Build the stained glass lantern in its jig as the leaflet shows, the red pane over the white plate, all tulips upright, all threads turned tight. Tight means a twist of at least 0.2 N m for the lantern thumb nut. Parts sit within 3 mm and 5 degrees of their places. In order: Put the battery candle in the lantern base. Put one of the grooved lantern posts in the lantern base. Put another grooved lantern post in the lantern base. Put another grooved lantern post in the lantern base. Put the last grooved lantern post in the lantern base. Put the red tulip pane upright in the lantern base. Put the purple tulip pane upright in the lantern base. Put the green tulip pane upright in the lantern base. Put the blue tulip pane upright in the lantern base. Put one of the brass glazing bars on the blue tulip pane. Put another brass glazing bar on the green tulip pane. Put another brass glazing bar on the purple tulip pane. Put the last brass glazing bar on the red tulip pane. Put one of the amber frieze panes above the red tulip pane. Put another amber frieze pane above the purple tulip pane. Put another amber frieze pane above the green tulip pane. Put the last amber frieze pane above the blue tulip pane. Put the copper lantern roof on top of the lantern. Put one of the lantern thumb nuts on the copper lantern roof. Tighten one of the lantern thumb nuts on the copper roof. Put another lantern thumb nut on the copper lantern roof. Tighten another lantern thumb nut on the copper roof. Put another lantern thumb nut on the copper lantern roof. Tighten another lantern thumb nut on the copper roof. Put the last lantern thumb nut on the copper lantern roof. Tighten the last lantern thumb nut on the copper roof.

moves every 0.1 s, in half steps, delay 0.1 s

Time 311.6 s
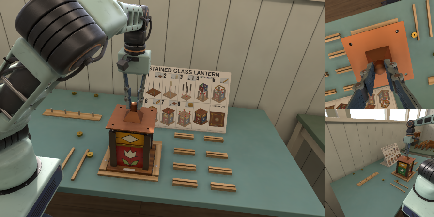C531 R482598426500600501400500506023e465522339

hold
hold
R498500501
R498502501
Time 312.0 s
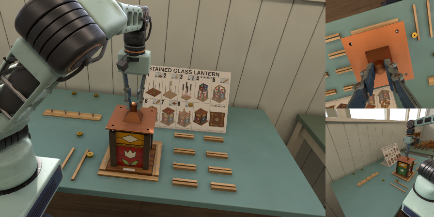C531 R482599425500600501400500506023e465522339

R500504500
R500506500
R500506500
R498502501
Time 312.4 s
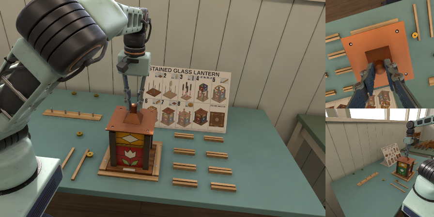C531 R481600425500600501400500506023e465522339

R498500501
R500498500
hold
hold
R500500500
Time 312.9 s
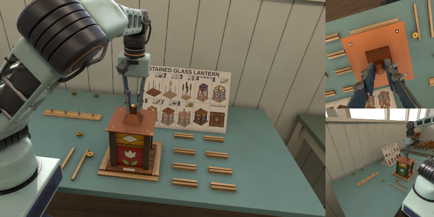C531 R481601425500600501400500506023e465522339

R500502500
R500506500
R500508500
R500508500
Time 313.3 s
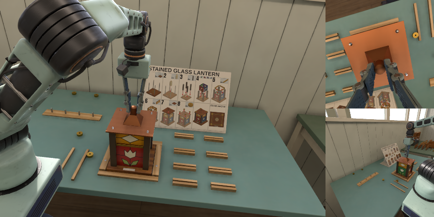C531 R482602426500600501400500506023e466522339

R500504500
R500504500
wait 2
R500506500500500500519
hold
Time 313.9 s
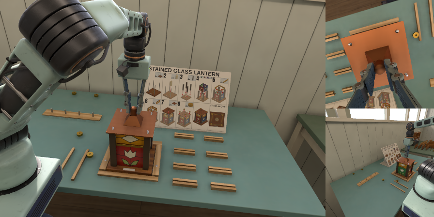C531 R482603426500600501400500506023e466522339

hold
hold
hold
hold
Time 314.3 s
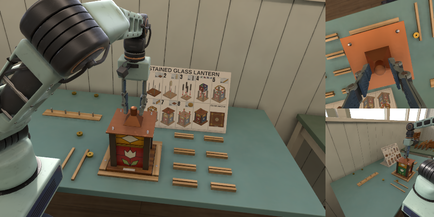C531 R482604426500600501400500506042e466523339

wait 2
R500490500
R500480500
R499464498
R497450499500502500500e489492499
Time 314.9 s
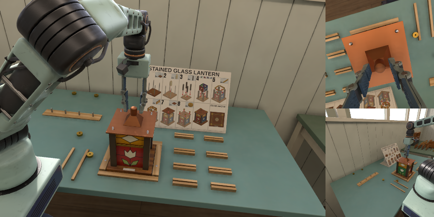C531 R481600426500600501400500506042e465522339

R494444500500506500500e487488500
R490446501500512500512e480482503
R483462500498520501500
R475478500498526501500
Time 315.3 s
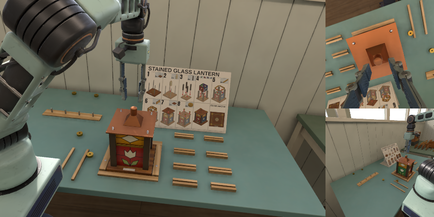C531 R480589426501600501401500513045e462519339

R468492500500532500500
R466502499501536502500
R464506500501538502500
R465508502501538502500e469480502
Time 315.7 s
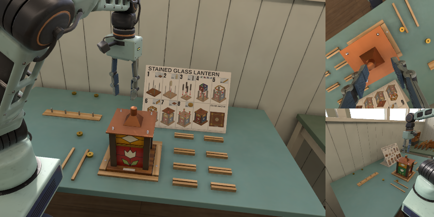C531 R473588425500600501407500537054e454514339

R464508500498538501500e470482504
R466508499498536501500
R464514500501538502500
R464524500501538502500
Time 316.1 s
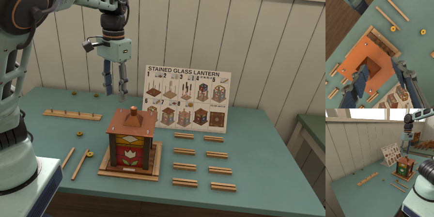C531 R465590426500600500422500563054e447509340

R464534500500538500500
R463544502500538500500e470484512
R464552500501538502500e475486515
R466558501501536502500e474484522
